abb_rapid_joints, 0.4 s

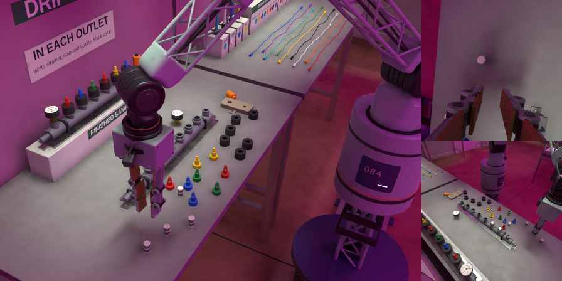R joints 35 47 85 -1 49 -34, 754 -501 102, -2 0 -100, 0 -100 0, 32. Torso joints 132. Base. Camera 1437 -3 919, -73 -35 -59, -46 89 4
MoveAbsJ [34.5,46.9,85.1,-0.6,48.8,-34.2], vmax, fine, tool0;
g_MoveTo 31.8;
Set_torso [132.0];
Set_base [0.0,0.0,0.0];

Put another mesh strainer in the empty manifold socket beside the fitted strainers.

MoveAbsJ [31.2,50.0,80.5,0.3,49.5,-31.5], vmax, fine, tool0;
Set_base [0.1,0.0,0.0];
